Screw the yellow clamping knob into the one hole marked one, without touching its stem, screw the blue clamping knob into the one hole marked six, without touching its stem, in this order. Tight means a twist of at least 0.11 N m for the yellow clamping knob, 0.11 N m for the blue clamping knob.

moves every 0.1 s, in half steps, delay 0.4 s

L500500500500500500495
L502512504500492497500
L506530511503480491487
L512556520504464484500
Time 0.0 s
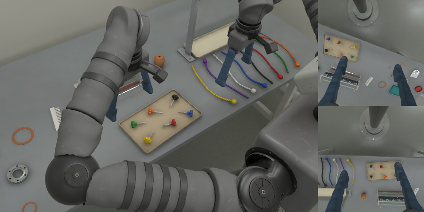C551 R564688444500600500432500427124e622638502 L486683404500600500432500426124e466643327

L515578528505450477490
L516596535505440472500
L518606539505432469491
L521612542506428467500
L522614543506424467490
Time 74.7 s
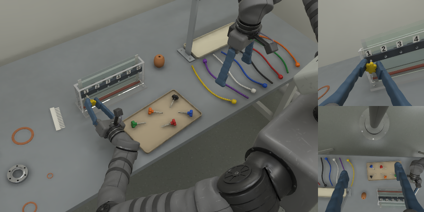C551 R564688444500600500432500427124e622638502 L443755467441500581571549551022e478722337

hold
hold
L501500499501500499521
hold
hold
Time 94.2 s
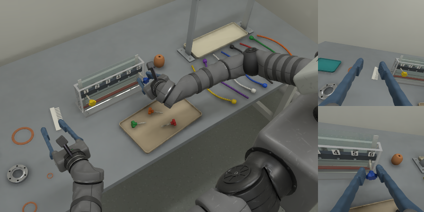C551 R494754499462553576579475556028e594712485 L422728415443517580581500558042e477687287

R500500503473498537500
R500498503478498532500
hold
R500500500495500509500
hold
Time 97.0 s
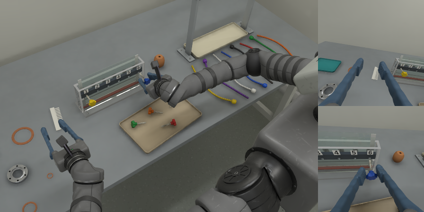C551 R495754498463552577578473556028e594714484 L422729415443518580581500558042e477687287

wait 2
R499500501499500499500
R497502503
R494500506
R494500506
hold
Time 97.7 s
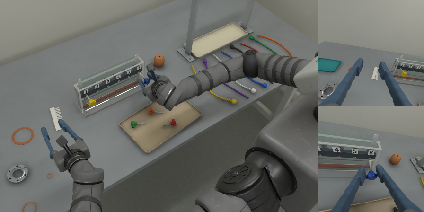C551 R495754498466551579576466555028e592714482 L422729415443518580581500558042e477687287

R497500503
hold
hold
R499500501
R499500501499500501500
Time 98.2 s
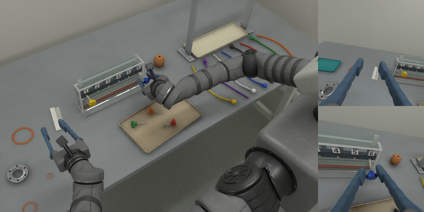C551 R494754499466552579576466555028e591713482 L422729415443518580581500558042e477687287

R500500503492500512500
R500500503484500523500
R500500503478500532500
R500500503474500536500
R500500503474500536500
R500500503473500537500
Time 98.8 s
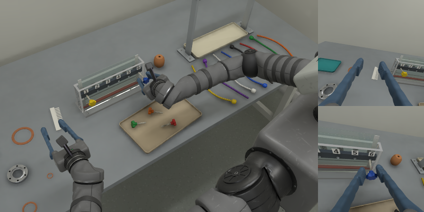C551 R494754499465552578577470556028e593713484 L422729415443518580581500558042e477687287

R500500503473500537500
R500500503474500536500
R500500503484500526500
hold
R500500500497500506500
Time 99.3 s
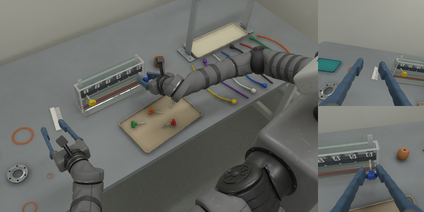C551 R494754500452555568581500558028e603714489 L422729415443517580581500558042e477687287

R500500500
hold
hold
R503500497
R504500493
